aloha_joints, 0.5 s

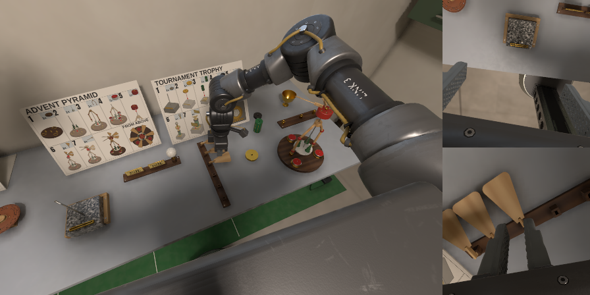R joints 93 13 -127 89 -51 3 -91, 533 -142 866, 1 3 -100, -97 22 0, 19. L joints -27 140 33 102 -74 41 134, 471 422 1249, 0 0 -100, 0 -100 0, 110. Torso joints 805. Base. Head -17 54. Camera 119 -22 1490, 56 -17 -81, -30 -96 0
[-0.473, 2.437, 0.568, 1.775, -1.292, 0.707, 2.330, 1.00, 1.615, 0.229, -2.219, 1.556, -0.898, 0.051, -1.584, 0.17, 0.805, 0.000, 0.000, 0.000, -0.300, 0.950]

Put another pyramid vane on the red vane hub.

[-0.468, 2.441, 0.567, 1.770, -1.296, 0.713, 2.326, 1.00, 1.548, 0.129, -2.225, 1.429, -0.883, 0.078, -1.896, 0.17, 0.803, 0.000, 0.000, 0.000, -0.300, 0.950]
